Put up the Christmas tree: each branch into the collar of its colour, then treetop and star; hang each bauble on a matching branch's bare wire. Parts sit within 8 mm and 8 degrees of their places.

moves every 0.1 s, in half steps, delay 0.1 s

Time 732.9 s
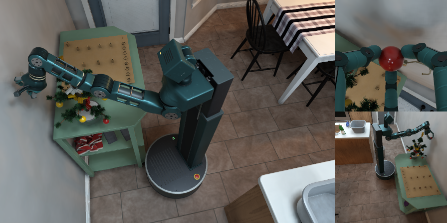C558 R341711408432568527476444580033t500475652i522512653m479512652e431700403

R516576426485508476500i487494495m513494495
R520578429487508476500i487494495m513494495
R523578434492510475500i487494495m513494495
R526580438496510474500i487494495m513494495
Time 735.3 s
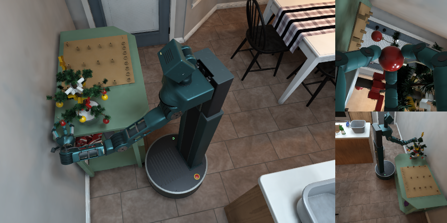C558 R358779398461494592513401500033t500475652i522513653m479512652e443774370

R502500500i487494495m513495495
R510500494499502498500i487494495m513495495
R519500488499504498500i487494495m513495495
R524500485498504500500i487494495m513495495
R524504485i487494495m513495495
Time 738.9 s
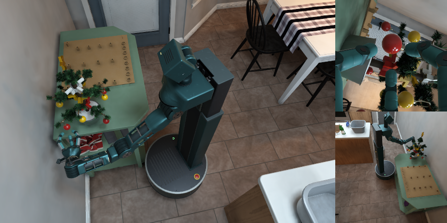C558 R369784383464496593512401500045t500469652i527516653m474515653e448777362

R532502444497500497500t500487500i511507500m488507500
R542504432497498495500t500484500i514508500m485509500
R544504429497496495500t500486500i512507500m487507500
R541504434497496495500i508505500m492505500
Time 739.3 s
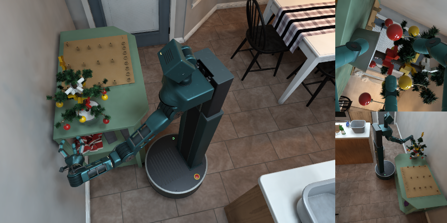C558 R376785371463499593509400503075t500454652i539523653m461523652e452776357

R531502450
R520502468499498498500
R510500486
hold
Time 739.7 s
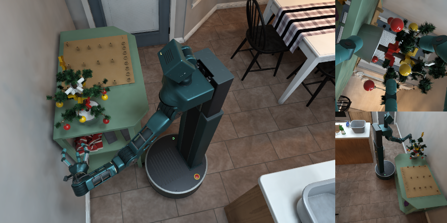C558 R382786361461501592507400504087t500448652i545526653m455526652e456776351

hold
hold
hold
R500500500
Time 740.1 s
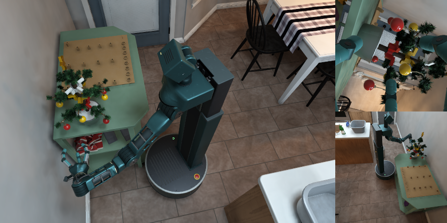C558 R382786361461501592507400505087t500448652i545526653m455526652e456776351

hold
hold
hold
hold
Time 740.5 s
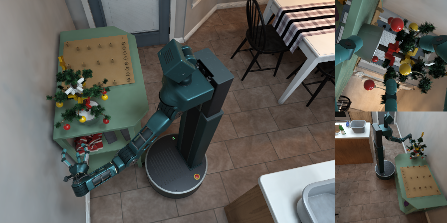C558 R382786361461501592507400505087t500448652i545526653m455526652e456776351

done
